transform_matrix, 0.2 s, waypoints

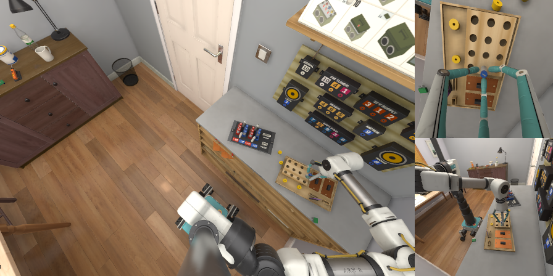R 580 -316 63, 0 0 -100, 98 -22 0, 27, tips 0 -20 199, 17 10 199, -17 10 199. Base. Camera 49 28 1047, 31 26 -91, 63 -77 -1
matrix: 0.216 0.976 0.001 0.580 0.976 -0.216 0.004 -0.316 0.005 0.001 -1.000 0.063; gripper: 0.027; thumb: 0.000 -0.020 0.199; index: 0.017 0.010 0.199; middle: -0.017 0.010 0.199
base: 0.000 0.000 0.000

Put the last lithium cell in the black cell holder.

matrix: 0.216 0.976 0.002 0.580 0.976 -0.216 0.005 -0.316 0.005 0.001 -1.000 0.063; gripper: 0.022; thumb: 0.000 -0.017 0.199; index: 0.014 0.008 0.199; middle: -0.014 0.008 0.199
